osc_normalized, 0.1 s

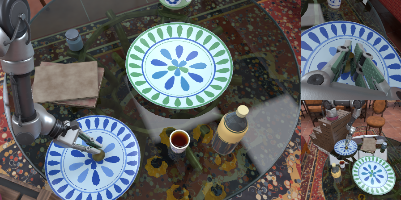R 595 -209 91, 6 -78 -63, -100 -7 0, 11. Camera 327 -534 1104, 46 17 -87, 34 -94 -1

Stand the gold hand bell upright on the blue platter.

[-0.001, 0.001, -0.015, 0.000, 0.000, 0.000, 1.00]
